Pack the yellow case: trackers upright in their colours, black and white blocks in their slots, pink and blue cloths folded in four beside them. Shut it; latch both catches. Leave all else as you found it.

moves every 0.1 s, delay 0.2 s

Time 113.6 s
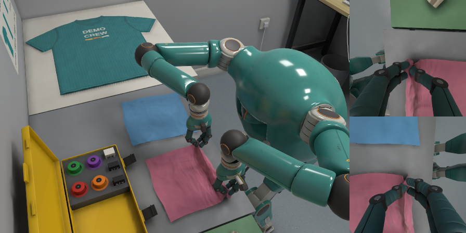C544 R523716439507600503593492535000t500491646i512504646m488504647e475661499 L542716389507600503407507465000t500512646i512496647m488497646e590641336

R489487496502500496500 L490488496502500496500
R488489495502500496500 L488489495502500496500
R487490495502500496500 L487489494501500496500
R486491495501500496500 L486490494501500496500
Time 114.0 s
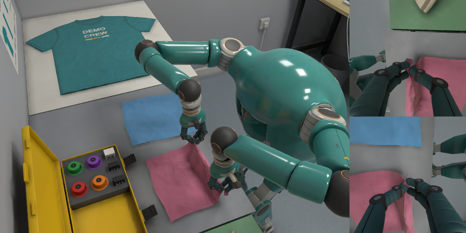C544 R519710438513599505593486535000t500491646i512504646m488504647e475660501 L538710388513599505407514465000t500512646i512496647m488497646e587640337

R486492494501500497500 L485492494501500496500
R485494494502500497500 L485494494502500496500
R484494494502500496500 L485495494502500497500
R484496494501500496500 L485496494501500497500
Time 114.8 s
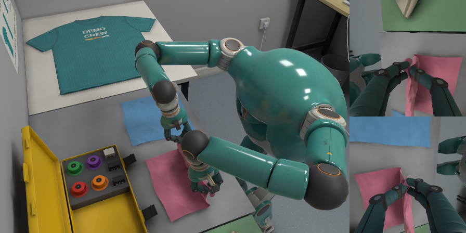C544 R506705432525596509590474534000t500491646i512504646m488504647e475661500 L524705383525596509410526466000t500511646i512496647m488497646e576640342

R484503494501500497500 L485503494501500497500
R486503495501500497500 L486503495501500497500
R489503495501500498500 L489503495501500497500
R492503497501501499500 L492502496
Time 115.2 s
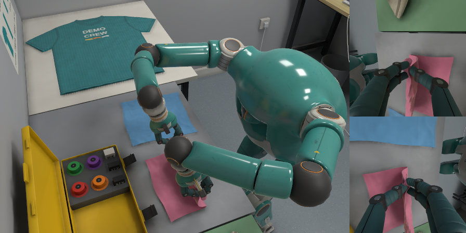C544 R499706430530595511588468534000t500491646i512504646m488504647e475663497 L518706380530595511411532467000t500511646i512496647m488497646e569642345

R495502498501501499500 L495501497
R498501499500500499500 L498501499500500500500
R499500500
L500500500
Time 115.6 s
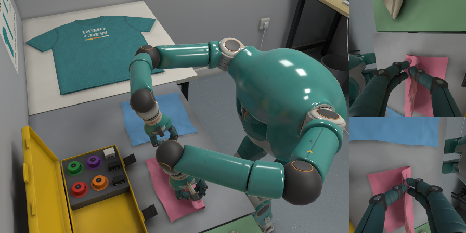C544 R497707429532594512588465533000t500491646i512504646m488504647e476663496 L515707379532594512412534467000t500511646i512496647m488497646e567643346

hold
hold
R499501500 L498500499500500499500
R497501499501500499500 L496501499501500498500
R494503498501500497500 L494503498501500497500
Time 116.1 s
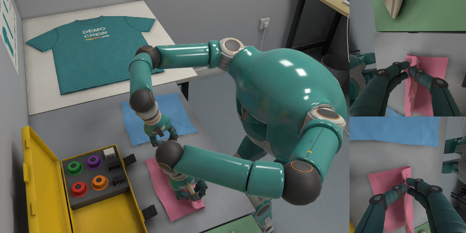C544 R496706429532594512588466533000t500491646i512504646m488504647e475663496 L515707379532594512412534467000t500511646i512496647m488497646e566643346

R492505497501500496500 L493505497501500497500
R490506496502500496500e502498494 L491506496502500496500
R489507496502500496500e502496492 L490507495502500495500
R490509496502500496500e502499494 L490509496502500496500
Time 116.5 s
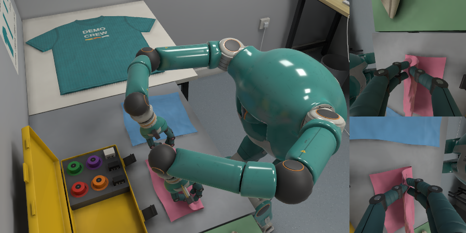C544 R493708428537592514586460532000t500491646i512504646m488504648e476664494 L512708378537592514414539468000t500511646i512496647m488497646e562646348

R491512497502500496500e502504494 L491512496501500496500
R492510497501500497500e501506492 L492510496501500496500
R493512498501500497500e501507494 L493512497501500496500
R494514498502500496500 L494514498501500496500
